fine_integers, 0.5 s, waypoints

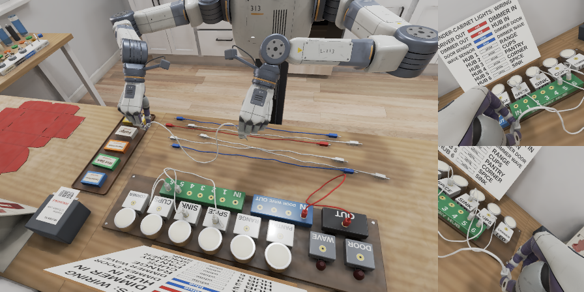R 545 -341 971, 2 0 -100, 100 2 2, 2, tips 16 35 124, 16 58 125, 7 45 63, -10 43 56, -22 42 51. L 556 -17 998, 1 -24 -97, -100 2 -1, 2, tips 15 -35 124, 16 -59 125, 7 -45 62, -10 -43 56, -22 -42 51. Base. Camera 1011 91 1485, -61 -25 -75, -25 96 -12
54487,-34135,97078,21986,22337,219,208,1583,3459,12406,1586,5830,12536,664,4503,6319,-1014,4308,5586,-2205,4214,5081,55594,-1715,99768,20733,-21189,2674,168,1495,-3545,12404,1573,-5902,12494,688,-4525,6230,-989,-4299,5601,-2192,-4170,5062,0,0,0

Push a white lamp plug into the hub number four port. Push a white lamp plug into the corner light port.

55746,-33879,98995,23561,23453,3720,23,1689,4165,12200,1683,5182,12331,660,4501,6303,-1026,4332,5574,-2168,4214,5072,57264,-13982,99706,18815,-19424,5682,0,1596,-4879,12009,1773,-4621,12040,685,-4527,6222,-1000,-4321,5596,-2157,-4172,5052,0,-33,3
